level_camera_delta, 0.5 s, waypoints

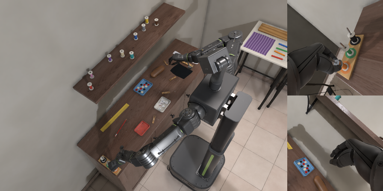R 115 1323 1156, -47 87 15, -83 -50 26, 4, tips 12 31 105, 20 47 105, 5 48 105, -9 34 56, -18 33 50. L -314 1610 490, -1 100 0, 95 1 31, 7, tips 13 -26 105, 13 -54 105, 6 -38 53, -9 -36 47, -18 -35 43. Base. Camera 1903, -6 83 55, 100 7 0

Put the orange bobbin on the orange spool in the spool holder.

R500500501500500500501t500500499i501500501m500500500r500500500l500500500 L501500500500501499506t500505500i500495500m500500501r500500500l501501501 B500500500
